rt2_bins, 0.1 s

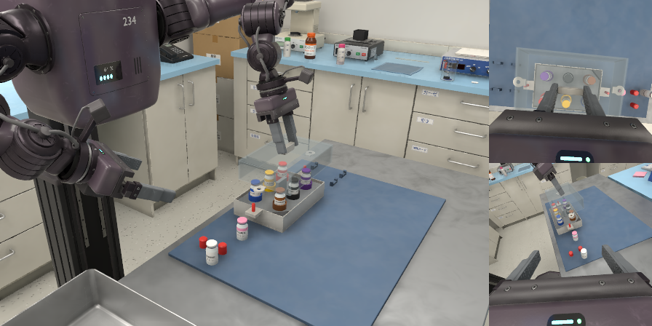R 351 -142 1073, 19 84 -51, 95 -28 -11, 110. L 416 223 1026, 33 0 -95, 0 -100 0, 44. Base. Camera 868 -600 1420, -52 74 -43, 82 57 0

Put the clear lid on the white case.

0 128 128 128 128 128 128 0 125 129 119 128 128 128 168 128 128 128
